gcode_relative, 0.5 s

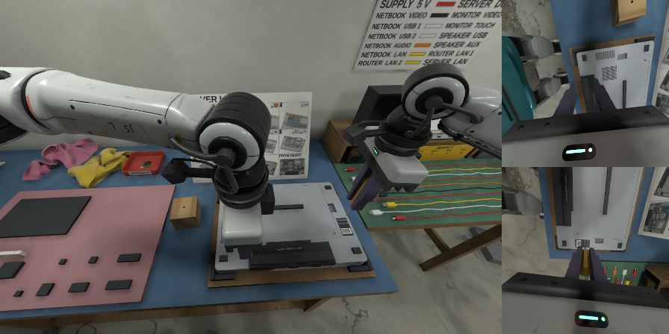R 401 -248 973, 0 0 -100, 100 -6 0, 17. L 306 11 973, 0 -1 -100, 100 5 0, 40. Base. Head 0 45. Camera 151 0 1336, 71 0 -71, 0 -100 0

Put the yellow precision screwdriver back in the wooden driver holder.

T1 G91 G1 X2.0 Y88.4 Z13.8 A0.1 B0.0 C-7.4 S0.0
T2 G91 G1 X-3.5 Y85.2 Z10.7
